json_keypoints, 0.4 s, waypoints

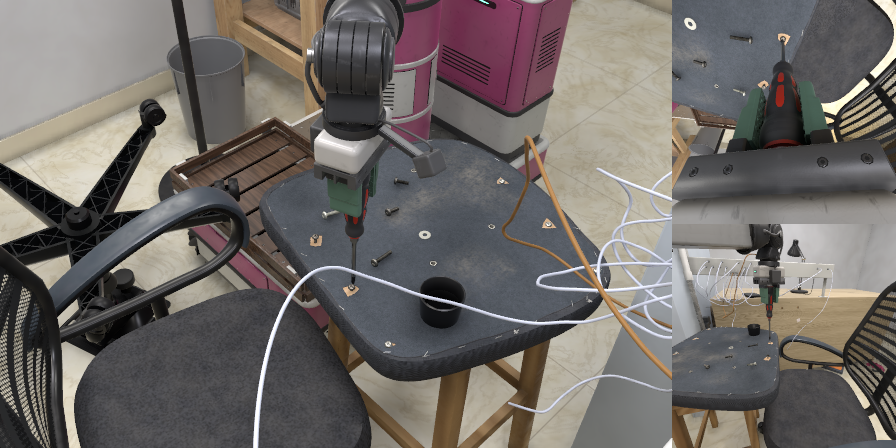R 574 560 838, 0 0 -100, 93 36 0, 30. Camera 1015 1031 1399, -48 -55 -69, -75 67 -1
{"arm": {"points": [574.2, 560.7, 958.3, 550.8, 551.2, 838.3, 597.5, 569.2, 838.2]}}

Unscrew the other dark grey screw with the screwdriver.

{"arm": {"points": [574.2, 560.4, 958.3, 565.8, 565.7, 838.3, 582.5, 554.6, 838.3]}}
